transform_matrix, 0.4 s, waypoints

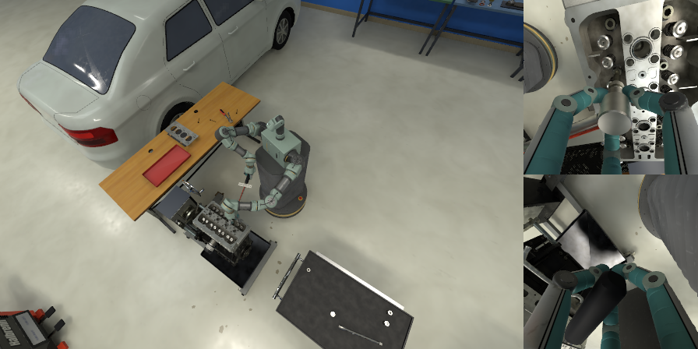R 333 -48 905, 19 -1 -98, -60 79 -12, 4, tips 0 -10 147, 9 5 146, -9 5 146. L 654 195 972, 9 2 -100, 79 60 9, 15, tips 0 24 145, 11 -5 146, -9 -3 145. Base. Camera 702 808 2515, -25 -43 -87, -78 62 -9
right matrix: -0.775 -0.601 0.194 0.333 -0.614 0.789 -0.007 -0.048 -0.149 -0.124 -0.981 0.905; gripper: 0.004; thumb: 0.000 -0.010 0.147; index: 0.009 0.005 0.146; middle: -0.009 0.005 0.146
left matrix: -0.603 0.793 0.090 0.654 0.797 0.603 0.024 0.195 -0.035 0.086 -0.996 0.972; gripper: 0.015; thumb: 0.000 0.024 0.145; index: 0.011 -0.005 0.146; middle: -0.009 -0.003 0.145
base: 0.000 0.000 0.000

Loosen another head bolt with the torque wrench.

right matrix: -0.777 -0.599 0.196 0.333 -0.612 0.791 -0.006 -0.047 -0.151 -0.125 -0.981 0.897; gripper: 0.002; thumb: 0.000 -0.008 0.145; index: 0.008 0.005 0.146; middle: -0.009 0.002 0.146
left matrix: -0.601 0.794 0.090 0.655 0.798 0.602 0.023 0.195 -0.036 0.086 -0.996 0.965; gripper: 0.027; thumb: -0.001 -0.011 0.124; index: -0.015 0.017 0.121; middle: 0.022 0.021 0.113
